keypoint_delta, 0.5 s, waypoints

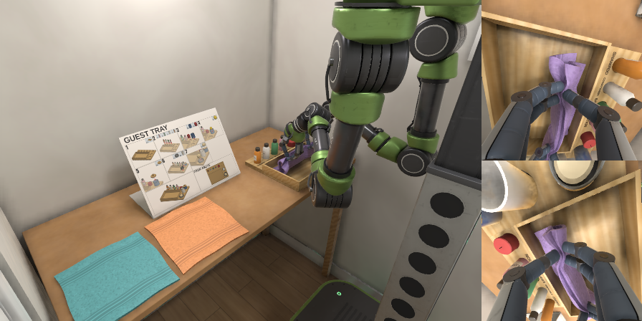R 306 595 1176, -11 99 11, 45 15 -88, 2, tips 0 -10 143, 12 8 145, -12 10 145. L 196 595 1070, -11 99 11, -74 -16 65, 0, tips 0 10 142, 12 -5 145, -12 -9 145. Base. Camera 677, -1 50 87, 100 2 0

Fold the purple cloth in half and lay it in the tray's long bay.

R527530471491496507487497516t500519491i500483492m500485493 L527530472490496510489498510t500483491i500515492m500515493 B500500500
